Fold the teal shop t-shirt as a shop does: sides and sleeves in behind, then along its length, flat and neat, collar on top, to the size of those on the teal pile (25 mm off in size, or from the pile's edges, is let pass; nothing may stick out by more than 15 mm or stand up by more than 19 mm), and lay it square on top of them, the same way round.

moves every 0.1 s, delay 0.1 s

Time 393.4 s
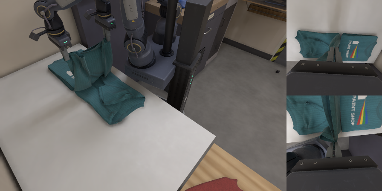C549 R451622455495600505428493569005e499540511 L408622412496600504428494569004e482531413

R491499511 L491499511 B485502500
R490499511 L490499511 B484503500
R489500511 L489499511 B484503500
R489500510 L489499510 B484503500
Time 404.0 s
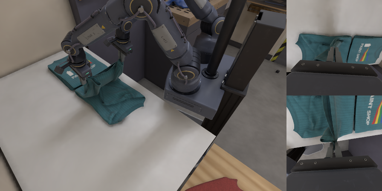C549 R469644438487598513429482568005e537552470 L427644394486598513429481567004e498542374

R511510492 L509509493501500502500
R509509493501500501500 L509509493501500502500
R508509494501500502500 L509508494502500501500
R508508495 L508507494502500501500
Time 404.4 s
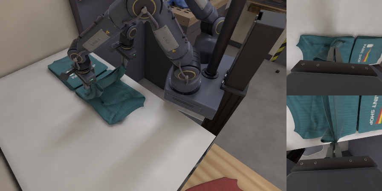C549 R473649434484598515429478568005e537552466 L430649391484598515429478567004e499542372

R508507495501500501500 L507506494
R507505495501500501500 L506505496501500501500
R504503497501500501500 L504503498
L502500499500500501500
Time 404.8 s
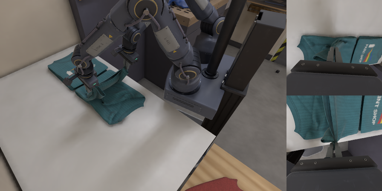C549 R475652432483597516430476567005e538552463 L432652389483597517430476567004e500542370

R501499501 L501499500
hold
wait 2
R501499500 L501499501
R499499500 L499499501 B498499500
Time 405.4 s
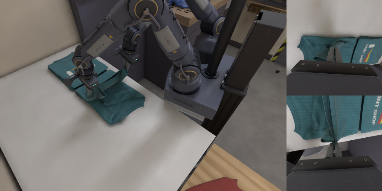C549 R475652432483597517430476567005e538552463 L432652388482597516430476567004e500542370

R497499501 L497499501 B496498500
R496499501 L495498501 B494497500
R494499501 L493498501 B493497500
R491500501 L491499502 B491496500
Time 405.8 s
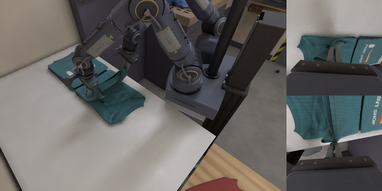C549 R475652432483597517430476567005e539553463 L432652388482597516430476567004e500542370

R489500502 L489499502 B489495501
R488499502 L488499502 B488494501
R487499502 L487498502 B487493500
R486499502 L486499502 B486493500
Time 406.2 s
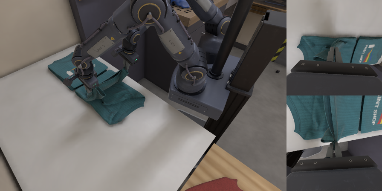C549 R475652432483597517430476567005e541556462 L432652388483597517430476567004e502544370

R486499502 L485499502 B486493501
R485499501 L485499501 B486493501
R485499502 L486499501 B486493500
R486499503 L486499502 B486493500
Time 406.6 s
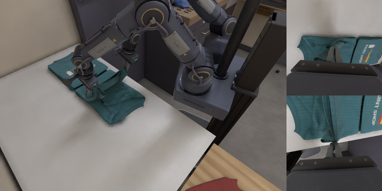C549 R475652432483597517430476567005e544560461 L432652388483597516430476567004e505547370

R487499502 L486498502 B486494500
R489499501 L488498502 B488494501
R489499501 L489499501 B489495501
R491500501 L491499502 B491495500
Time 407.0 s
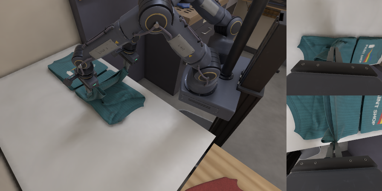C549 R475652432483597517430476567005e548564460 L432652388483597516429476567004e507551370

R493499501 L492499502 B492496500
R495499501 L495499501 B494497500
R496499501 L497499501 B495498500
hold
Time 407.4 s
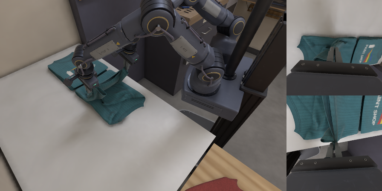C549 R475652432483597517430476567005e549567459 L432652388482597516429476567004e509553371

hold
hold
hold
hold
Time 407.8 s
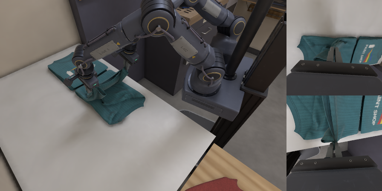C549 R475652432483597517430476567005e550568458 L432652388482597516429476567004e509553371

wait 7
R503501499 L503501499
R504503497501500501500 L505503498501500501500
R505504495 L507504497
R506505495501500501500 L507504497501500501500
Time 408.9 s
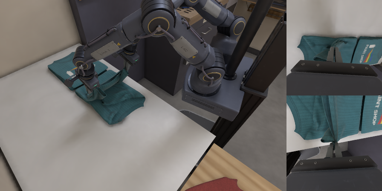C549 R476653431482597517430475567005e550568458 L433653388482597517430475567004e509553370

R506506495501500501500 L507505498501500501500
R506506495501500502500 L508505497501500502500
R507506494501500502500 L509506496502500502500
R507507494501500502500 L509506496502500502500
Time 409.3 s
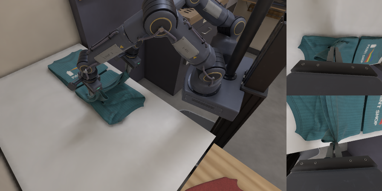C549 R477655429481596519430473566005e551567456 L436655386481596518430473566004e510552368

R507508494502500502500 L508507496502500502500
R507508494 L508508496
R507508493502500502500 L509508495502500502500
R508508493502500502500 L510508495502500503500
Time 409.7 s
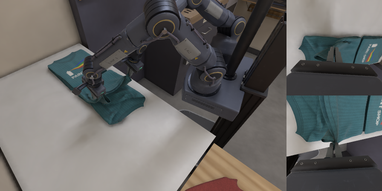C549 R480659426478595521431470566005e552567452 L439659384478595521431470565004e511552365

R509509492502500502500 L510509494502500503500
R508509493502500503500 L509509495502500502500
R508511493502500503500 L509510494502500502500
R508510493502500503500 L510510494503500503500
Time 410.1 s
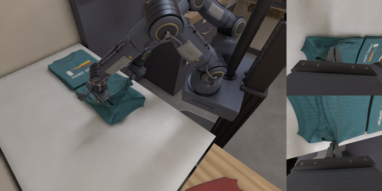C549 R483663423475594524432466565005e553568448 L442663382475594523432466565004e513553361

R509511492503500503500 L510511494503500503500
R509511492503500503500 L510511493503500503500
R509511492503500503500 L509511493503500503500
R508510494502500503500 L509510494503500503500e504510478
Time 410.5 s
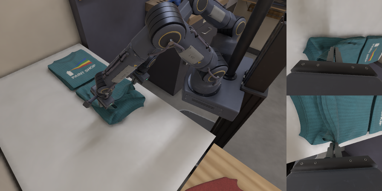C549 R486668419471592527434460563005e555569442 L446668379472592527433461563004e514555356

R508510494502500503500 L508510495503500503500e504511478
R507509495502500503500 L507510494502500503500e504511480
R508509495502500502500 L507509495502501503500e503511482
R508509496502500502500 L506508494502500502500e504511482
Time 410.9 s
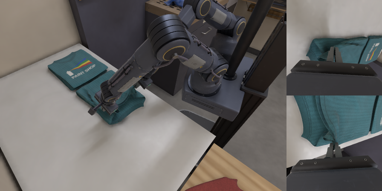C549 R488673417468590530435456562005e556571436 L449673376468590531435456561004e515559347

R508508497502500502500 L505507494502500502500e504512483
R507508498502500502500 L504508494502500502500e504512484
R507508498 L504507494501500502500e503512485
R507508498501500501500 L503507495501500502500e503511486
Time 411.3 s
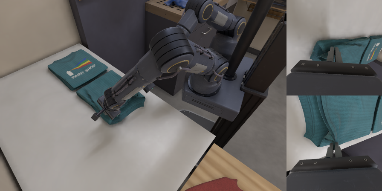C549 R491677415465588533437452561005e558573432 L450677374465588533436452560004e517563340

R507507498501500502500 L503506496501500502500e503511487
R506506498501500502500 L503506496502500502500e504512487
R505505499501500501500 L503505496e504511487
R505505499501500501500 L503505496501500501500e504510488
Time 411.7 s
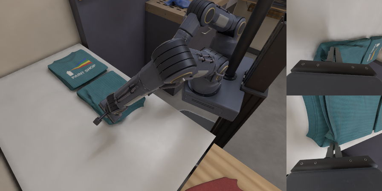C549 R493680414463586535438450560005e559574428 L451680371463586535438449559004e518568335

R505504499501500501500 L502504497501500501500e503509490
R504504499501500501500 L502504497501500501500e503509491
R503503499501500501500 L502503498e503508492
R503503499 L502503498501500501500
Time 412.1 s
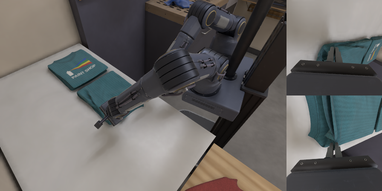C549 R495683413463585536438448559005e560576426 L452682370462585536438448559004e520571331

R503502500
hold
hold
hold
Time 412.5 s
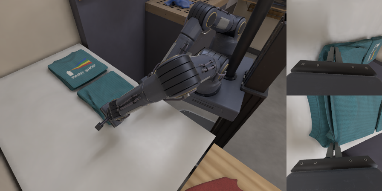C549 R495684413462585536438447559005e560577425 L452684369462585537439447558004e520573329

hold
R501499500500500501500
hold
hold
hold
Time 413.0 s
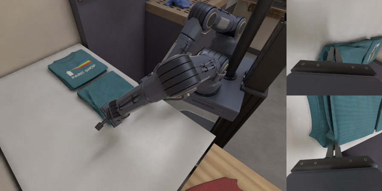C549 R495684413462585536439447559005e561577425 L452683369462585537439447558004e520573329

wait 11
L500495501499500500500
L499492503498500499500
L499489505e498491508
L498488506498499498500e498491508
L498487507498499498500e497489511
